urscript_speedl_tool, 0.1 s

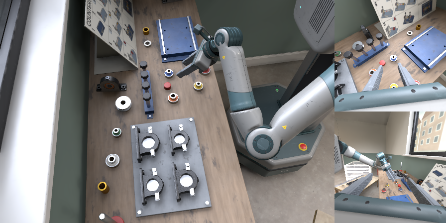R 103 685 1006, -10 7 -99, -99 10 10, 128. L 28 839 681, -54 82 22, 38 0 93, 54. Camera 937, -4 86 50, 100 4 0

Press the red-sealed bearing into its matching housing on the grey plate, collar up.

speedl(in_tool([0.000, 0.000, 0.000, 0.00, 0.00, 0.00]), a=5) # right
rq_move(0) # right
speedl(in_tool([0.019, -0.237, 0.007, 0.16, 0.04, -0.20]), a=5) # left
rq_move(148) # left
